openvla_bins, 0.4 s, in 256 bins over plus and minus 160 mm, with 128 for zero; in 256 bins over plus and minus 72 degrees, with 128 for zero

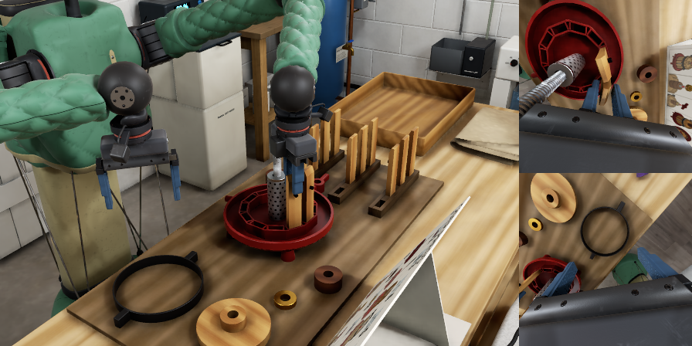R -211 43 1027, 4 87 49, -98 13 -15, 110. L 71 23 1166, 4 87 49, 41 43 -80, 23. Camera 1629, -3 -87 -49

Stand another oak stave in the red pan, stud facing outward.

128 128 128 128 128 128 255 128 122 124 128 128 128 63
